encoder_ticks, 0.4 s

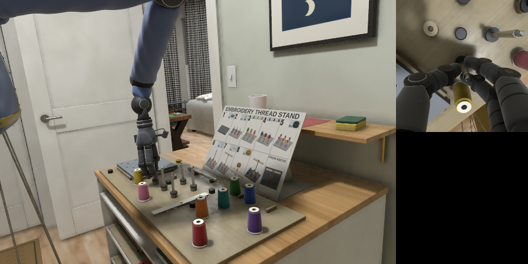R joints 95 21 -126 116 -65 -11 -51, 587 -102 58, 1 -13 -99, -61 -79 10, 0, tips 0 -12 177, 15 12 179, -15 7 179. Torso joints 820. Camera 344 -1099 422, 40 89 -21, 90 -42 -8
3126,2291,617,3373,1311,1924,1471,0,0,-12,177,15,12,179,-15,7,179,820

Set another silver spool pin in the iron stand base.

3129,2292,619,3376,1309,1927,1472,0,0,-3,172,15,4,175,-15,1,175,820
